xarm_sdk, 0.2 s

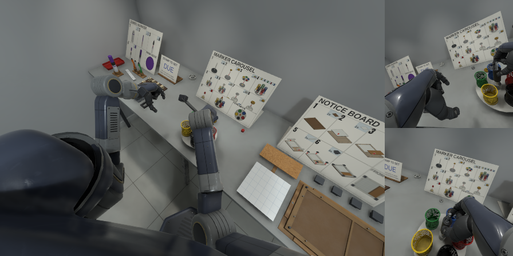R 524 167 158, 20 39 -90, 94 -34 6, 9, tips 15 31 124, 15 65 125, 7 45 63, -10 43 56, -22 42 51. L 480 351 226, 17 -21 -96, -99 0 -17, 42, tips 15 -8 125, 15 -85 126, 7 -44 74, -10 -40 66, -21 -39 59. Base. Camera 101 31 680, 55 23 -81, 39 -92 0
right.set_servo_cartesian([523.8, 167.5, 158.5, 176.4, -25.4, 71.4])
right.set_gripper_position(82)
right.move_thumb(15.2, 30.6, 124.1)
right.move_index(15.0, 64.9, 125.1)
right.move_middle(6.6, 44.8, 62.7)
right.move_ring(-10.0, 43.5, 55.7)
right.move_little(-21.8, 41.8, 50.5)
left.set_servo_cartesian([479.7, 351.2, 226.5, -170.0, -12.1, -92.1])
left.set_gripper_position(369)
left.move_thumb(14.8, -7.8, 124.5)
left.move_index(15.4, -85.3, 125.6)
left.move_middle(6.6, -43.6, 74.2)
left.move_ring(-10.3, -40.3, 65.8)
left.move_little(-21.4, -39.0, 59.1)
base.move(0.0, 0.0, 0.0)

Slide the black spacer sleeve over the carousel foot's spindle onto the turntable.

right.set_servo_cartesian([523.5, 168.0, 134.8, 176.4, -25.5, 71.4])
right.set_gripper_position(0)
right.move_thumb(16.1, 43.5, 120.4)
right.move_index(17.0, 51.6, 121.3)
right.move_middle(6.6, 44.9, 62.6)
right.move_ring(-10.2, 43.7, 55.5)
right.move_little(-21.4, 41.8, 50.5)
left.set_servo_cartesian([479.8, 351.4, 226.4, -170.0, -12.1, -92.1])
left.set_gripper_position(367)
left.move_thumb(14.8, -7.9, 124.5)
left.move_index(15.4, -84.6, 125.7)
left.move_middle(6.6, -43.8, 73.6)
left.move_ring(-10.4, -40.3, 65.0)
left.move_little(-21.0, -39.0, 59.3)
base.move(0.0, -0.2, 0.0)
